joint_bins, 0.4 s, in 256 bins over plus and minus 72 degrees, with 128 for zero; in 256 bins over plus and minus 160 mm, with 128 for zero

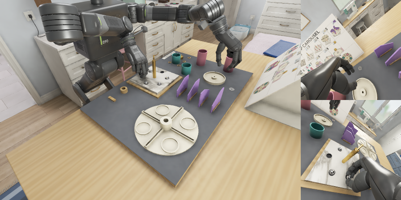R joints 115 22 -104 135 -111 94 -51, 362 -30 929, 0 0 -100, 97 -26 0, 8, tips 15 34 124, 24 57 125, 6 57 125, -10 43 56, -22 42 51. L joints 96 24 -74 71 57 -79 44, 671 162 989, 0 1 -100, -100 0 0, 26, tips 15 -26 124, 24 -67 125, 7 -67 125, -10 -40 66, -21 -39 59. Torso joints 230. Base. Camera 841 -497 1341, -51 55 -66, 76 65 -5

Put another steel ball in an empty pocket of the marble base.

129 128 129 128 129 128 127 29 126 117 131 129 134 129 128 133 130 128 128 128 128 128 128 128 128 128 128 128 128 128 69 128 128 128 128 128 128 128 128 128 128 128 128 128 128 128 128 128 128 128
